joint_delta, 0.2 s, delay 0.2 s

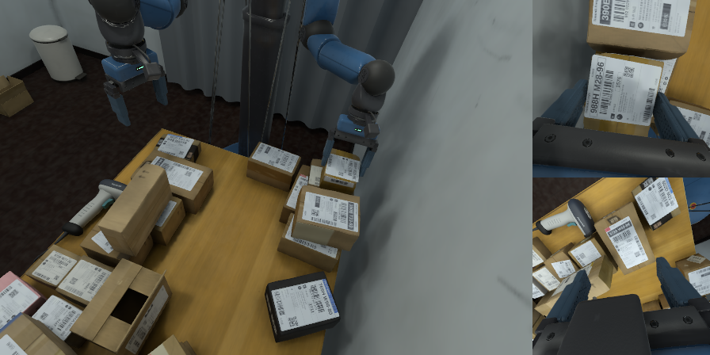R joints -18 29 86 0 -114 124, 567 -53 286, 1 1 -100, -96 27 -1, 94. L joints 36 -1 107 10 -88 149, 434 422 184, 34 2 -94, 7 -100 0, 89. Torso joints 845. Camera 992 348 712, -63 -14 -77, -34 94 11

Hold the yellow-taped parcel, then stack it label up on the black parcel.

L498499502498501501497
